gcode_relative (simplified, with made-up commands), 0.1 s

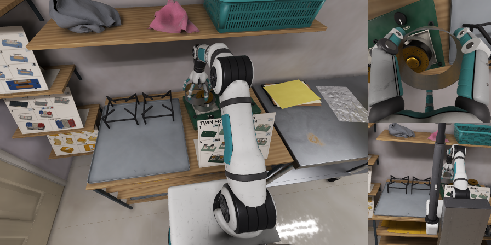R 737 -6 228, 0 0 -100, 88 47 0, 151, tips 0 -84 147, 79 -25 147, 48 67 147, -49 67 147, -79 -26 147. Base. Camera 17 177 896, 59 -8 -81, -14 -99 0

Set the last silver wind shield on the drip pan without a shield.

G91 G1 X16.8 Y-7.9 Z0.4 A0.0 B-0.4 C1.6 S135.5
